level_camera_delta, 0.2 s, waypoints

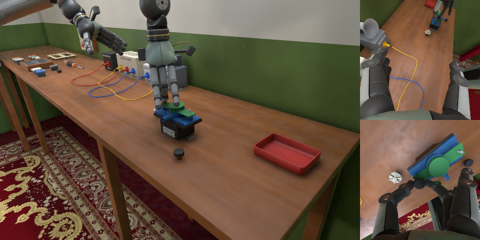R -57 234 637, 2 100 -8, 18 -9 -98, 20, tips 0 -20 145, 23 88 140, 0 17 146, -23 84 143. L -283 145 924, 63 59 -50, -56 -10 -82, 126, tips 0 76 145, 23 -74 147, 0 -74 147, -23 -74 147. Base. Camera 335, -2 44 90, 100 5 0

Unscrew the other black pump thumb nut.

R499500500499449499485t500511496i500501499m500481492r500506496 L500500500500500500500 B500500500
